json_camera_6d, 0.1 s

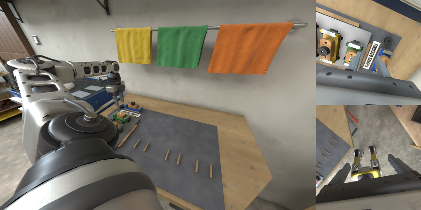R 255 146 48, 0 84 54, 56 44 -70, 110. L -236 -18 650, 1 85 53, 27 -52 81, 44. Base. Head 56 32. Camera 431, 0 -84 -54
{"right": {"position": [0.255, 0.146, 0.048], "rotation": [0.829, -0.300, 0.472, 0.560, 0.444, -0.700], "gripper": 0.110}, "left": {"position": [-0.236, -0.018, 0.650], "rotation": [-0.963, -0.139, 0.231, 0.269, -0.516, 0.813], "gripper": 0.044}, "base": [0.000, 0.000, 0.000], "head": [0.977, 0.566]}

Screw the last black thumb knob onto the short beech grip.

{"right": {"position": [0.256, 0.146, 0.048], "rotation": [0.829, -0.300, 0.472, 0.559, 0.444, -0.700], "gripper": 0.110}, "left": {"position": [-0.250, -0.032, 0.695], "rotation": [-0.981, -0.105, 0.162, 0.193, -0.524, 0.830], "gripper": 0.044}, "base": [0.000, 0.000, 0.000], "head": [0.976, 0.566]}
